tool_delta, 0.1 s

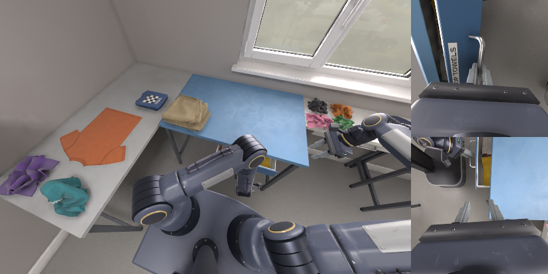R 499 564 297, -34 94 8, 22 0 97, 43. L 239 866 318, 23 69 69, -22 73 -65, 10. Base. Camera 1555, 0 83 56, 100 0 0

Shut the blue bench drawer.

R500500500 L497490512510499500490 B500500500
